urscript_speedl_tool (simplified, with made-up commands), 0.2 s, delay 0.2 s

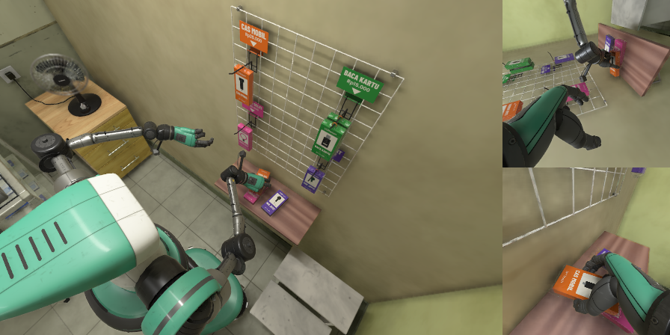R 54 1086 597, 21 86 46, 92 -1 -40, 59, tips 15 10 124, 24 84 125, 6 84 125, -10 41 61, -21 40 55. L -206 866 694, 54 50 67, -78 1 62, 76, tips 15 -1 125, 23 -92 126, 6 -92 126, -10 -40 66, -21 -39 59. Base. Camera 1131, 1 85 52, 100 -1 0

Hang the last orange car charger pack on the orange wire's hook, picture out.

right: speedl(in_tool([0.001, -0.001, -0.031, -0.01, -0.02, -0.06]), a=5)
right: rq_move(139)
right: set_thumb([0.000, 0.000, 0.000])
right: set_index([0.000, 0.000, 0.000])
right: set_middle([0.000, 0.000, 0.000])
right: set_ring([0.000, 0.000, 0.000])
right: set_little([0.000, 0.000, 0.000])
left: speedl(in_tool([0.000, 0.000, 0.000, 0.00, 0.00, 0.00]), a=5)
left: rq_move(53)
left: set_thumb([0.000, 0.000, 0.000])
left: set_index([0.000, 0.000, 0.000])
left: set_middle([0.000, 0.000, 0.000])
left: set_ring([0.000, 0.000, 0.000])
left: set_little([0.000, 0.000, 0.000])
set_base([0.000, 0.000, 0.00])
